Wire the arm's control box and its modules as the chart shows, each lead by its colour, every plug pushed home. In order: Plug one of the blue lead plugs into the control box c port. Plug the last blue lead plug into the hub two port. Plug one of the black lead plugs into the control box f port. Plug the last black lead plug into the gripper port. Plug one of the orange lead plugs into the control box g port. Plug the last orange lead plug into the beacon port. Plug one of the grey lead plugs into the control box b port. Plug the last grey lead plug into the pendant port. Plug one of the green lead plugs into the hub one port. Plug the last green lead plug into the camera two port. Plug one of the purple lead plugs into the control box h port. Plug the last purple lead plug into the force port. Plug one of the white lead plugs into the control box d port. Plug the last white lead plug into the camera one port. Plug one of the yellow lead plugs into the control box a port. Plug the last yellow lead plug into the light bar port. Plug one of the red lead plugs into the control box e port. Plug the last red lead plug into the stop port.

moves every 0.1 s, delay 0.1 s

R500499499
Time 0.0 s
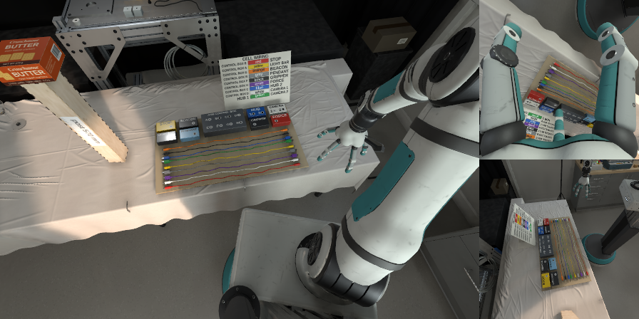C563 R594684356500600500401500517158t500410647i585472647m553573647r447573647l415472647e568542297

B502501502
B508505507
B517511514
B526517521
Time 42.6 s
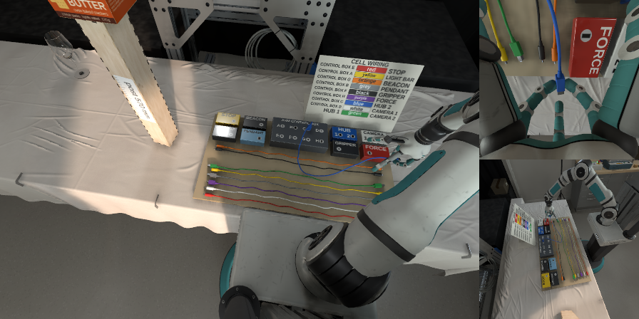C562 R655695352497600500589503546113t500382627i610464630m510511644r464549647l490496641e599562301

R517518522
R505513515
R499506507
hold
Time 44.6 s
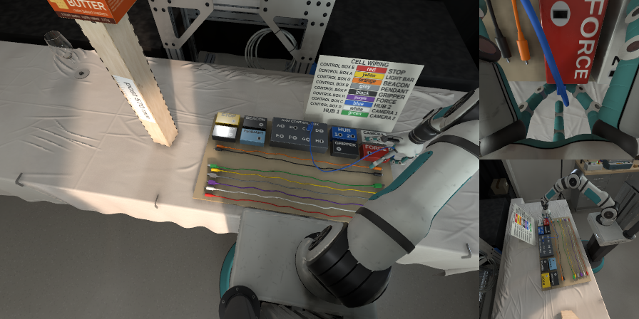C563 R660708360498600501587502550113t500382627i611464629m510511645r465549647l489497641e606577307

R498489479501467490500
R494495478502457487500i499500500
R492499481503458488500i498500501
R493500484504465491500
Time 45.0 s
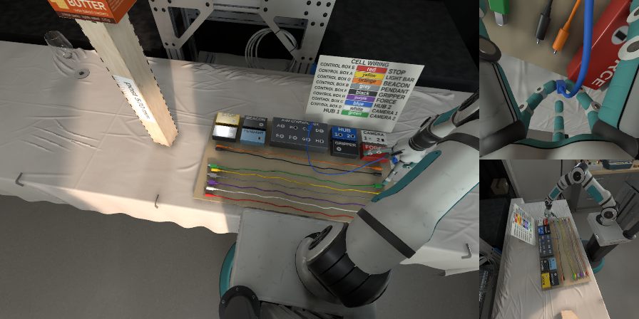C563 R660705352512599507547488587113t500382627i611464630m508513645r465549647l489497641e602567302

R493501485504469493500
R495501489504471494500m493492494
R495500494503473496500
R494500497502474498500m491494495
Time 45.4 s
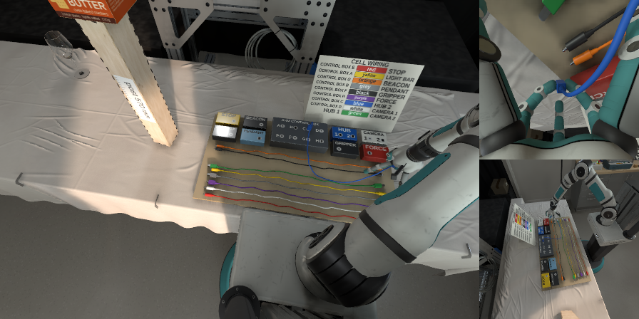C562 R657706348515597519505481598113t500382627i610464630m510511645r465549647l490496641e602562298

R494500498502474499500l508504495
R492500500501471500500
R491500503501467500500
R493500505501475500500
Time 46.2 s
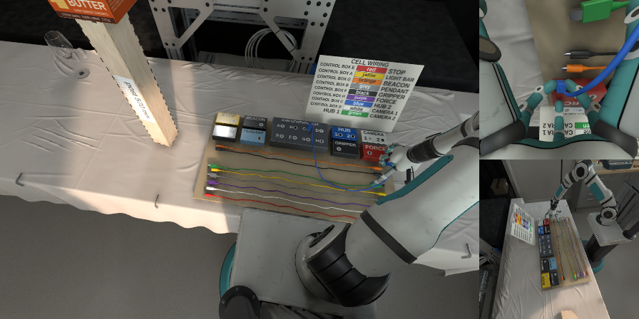C562 R653706350503597522455482587113t500382627i610464630m509512645r465549647l490496641e603564298

R500492506487500502500
R501492505489500501500
R501493505494500500500
R501494506498501500500
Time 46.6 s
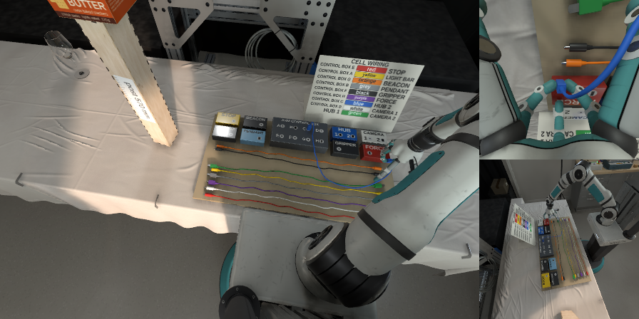C563 R654703353501600506455495589113t500382627i610464630m510512645r465549647l490496641e601566302

R501494507
R501495508
R501496508
R500498505
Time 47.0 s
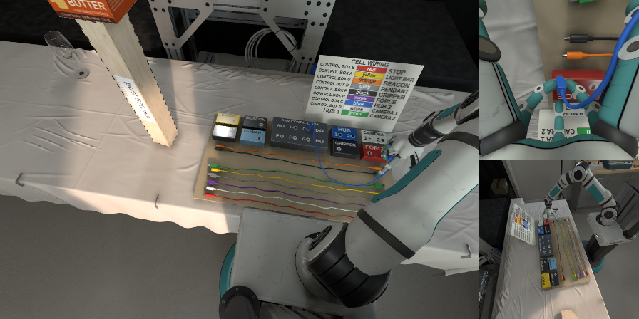C563 R654701356501600505455496589113t500382627i610464630m510511645r465549647l491495641e601567303

hold
R499498498
R499496496
R497481498500497500500
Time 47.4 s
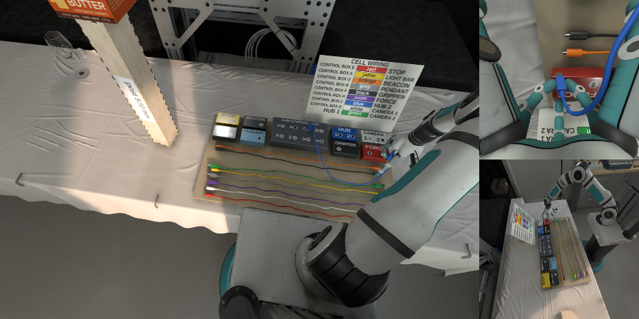C563 R654701356501600505455496589113t500382627i610464630m510511645r465549647l491495641e601567304

R495462502500492500500
R492446507500487500500
R488438511500482500500
R482448519499471500500
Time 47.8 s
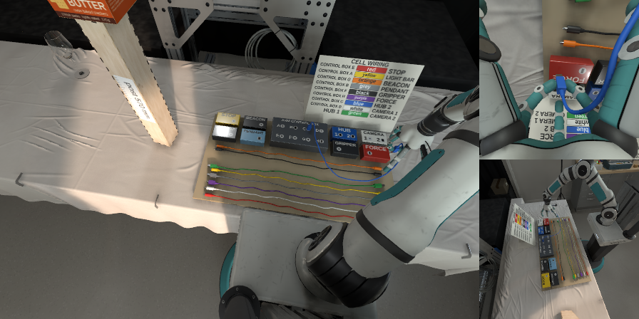C563 R651681359500600506440496580113t500382627i610464630m509512645r465549647l491495641e593556299

R475467527499460500500
R471485532499453500500
R470495533500451500500
R470510532500451500500
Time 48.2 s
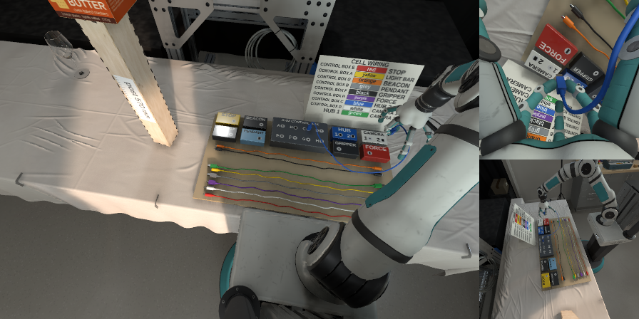C563 R640672372498600504404497527113t500382627i610464630m509512645r465549647l491495641e587554302

R470526532500452500500
R474539528500459500500
R479545522500468500500
R486539514501478500500
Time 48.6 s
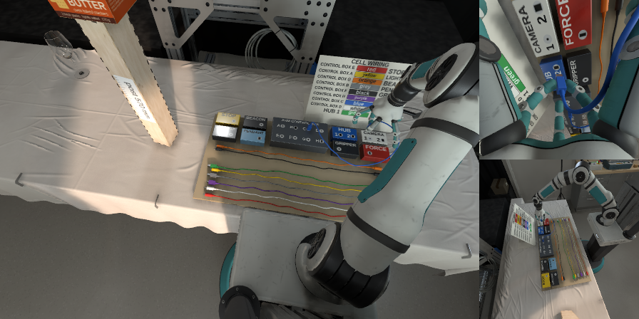C563 R630684383496600501404497472113t500382627i610464630m509512645r465549647l491495641e586561311

R491526508501486500500
R496512503501493499500
hold
R500499500
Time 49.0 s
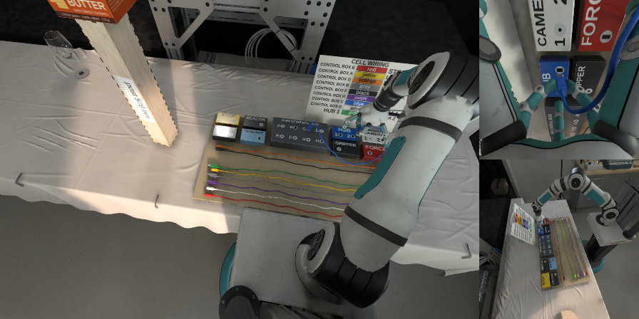C563 R627694386497600501411497455113t500382627i610464630m509512645r465549647l491495641e587569317

hold
hold
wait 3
R501508500493495503500
R501515501488491505500
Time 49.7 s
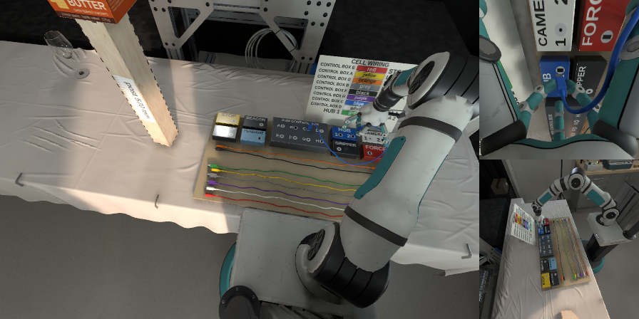C563 R627694387496600500411497455113t500382627i610464630m509512645r465549647l491495641e587569317

R500515501491493504500
R499506500497497502500
R498502498
R498502498
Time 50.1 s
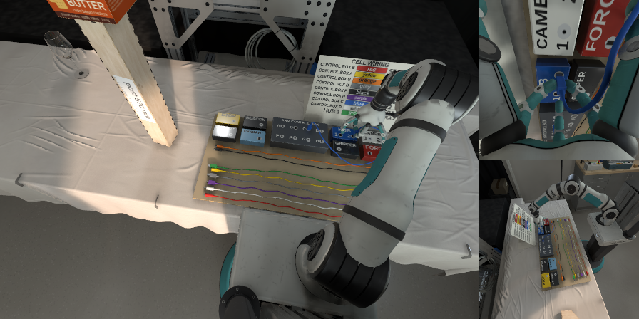C563 R626699387491599489416487448113t500382627i610464630m509512645r465549647l491495641e589579322

R498503499
R499503500
hold
hold
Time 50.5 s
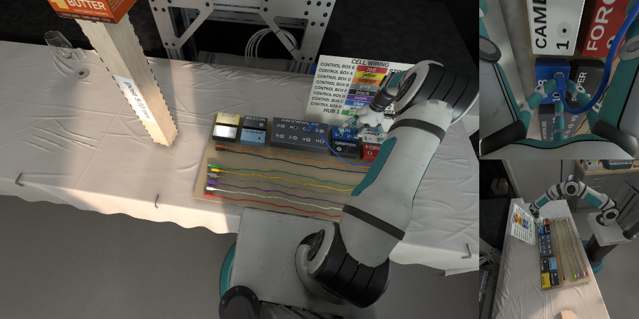C563 R626701387491599489416487448113t500382627i610464630m509512645r465549647l491495641e589579322

R500500499
hold
R500501499
R500504499
R500508499
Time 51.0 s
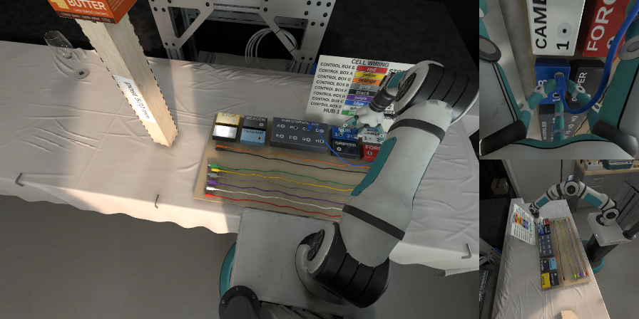C563 R626701387492599489416487448113t500382627i610464630m509512645r465549647l491495641e589580323

R500510499
R500509499
R500508499
R500506499
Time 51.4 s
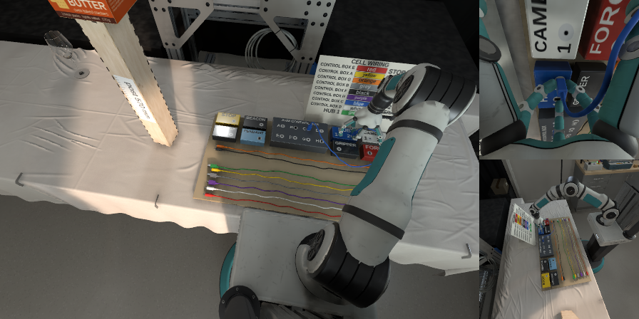C563 R626704387491599488416487448113t500382627i610464630m508513645r465549647l491495640e590582323

Rr500499499
R499505499
R500502499
R500499499
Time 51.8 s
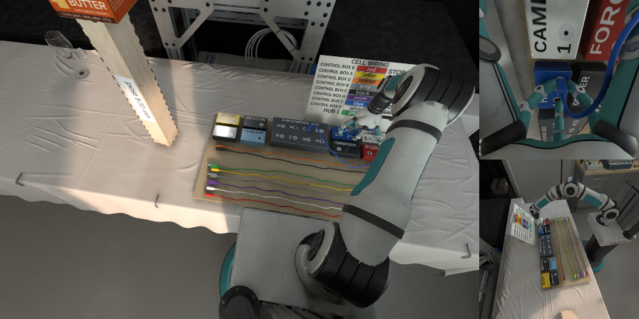C562 R626704387491599488416487448112t500382627i610464630m509512645r465548646l491495640e590582324

hold
R500499499
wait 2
Rm504505500r494509500l494498500
hold
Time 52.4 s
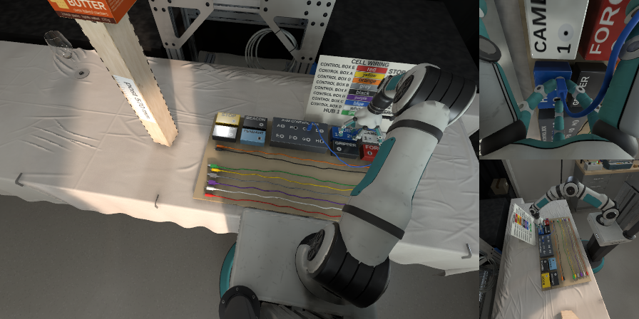C563 R626704387491599489416487448112t500382627i610464630m508513645r465548646l491495641e589581323

Rm504505500l493499500
Rm505506500r496505500l493499500
Rm502502501r497504501l491498504
Rr497504501l495499504
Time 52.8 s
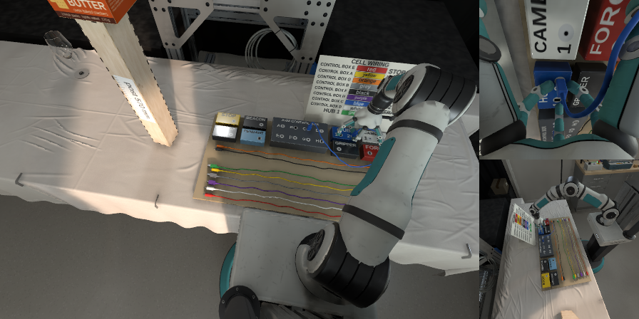C563 R626704387492599489416487448126t500382627i610464630m514519645r458557647l483493640e589581323

Rm499499502r497504501l500501503
Rm499499501r497504500l502502502
Rr497505500l502503502
Rr497505500
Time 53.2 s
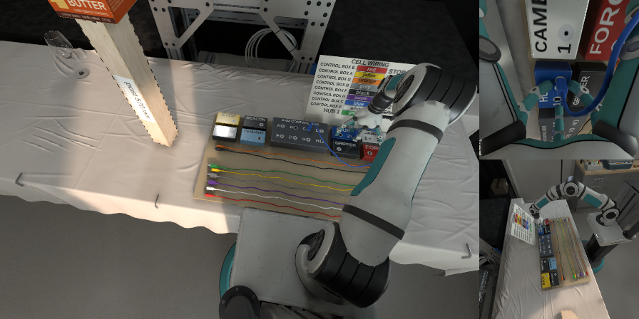C563 R626704387492599489416487448130t500382627i610464630m514519647r455562647l482494643e589581323

Rr497504500l497501503
Rr497504499l492498504
R499500498l487496506
R499492497503500498500l486495506
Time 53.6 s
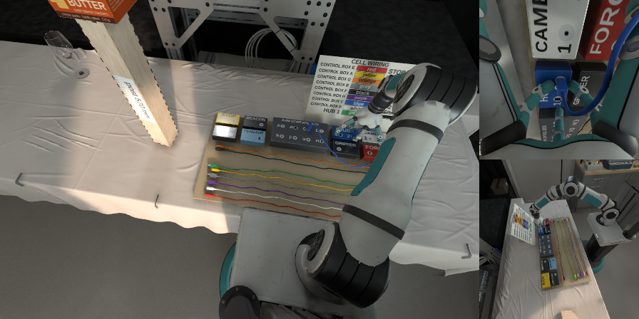C563 R626703387492599489416487448134t500382627i610464630m513519647r450569647l483495644e589581323

R499484497506500495500r499501500l486495505
R499481497507501494500l490495503
R499482497507501495500l502500499
R499489498505500497500l507502498
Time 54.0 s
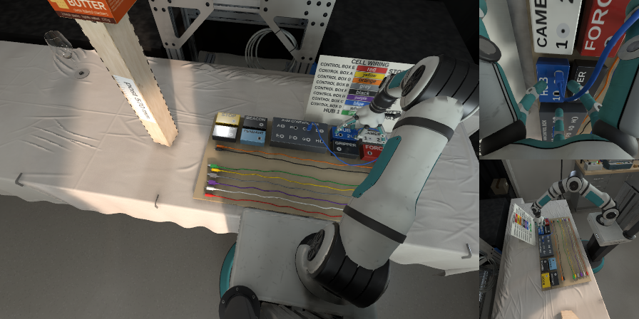C563 R626698386498600497415497448135t500382627i610464630m513519647r449570647l470490649e587573320

Rl508503498
R500500499l505502498
hold
hold
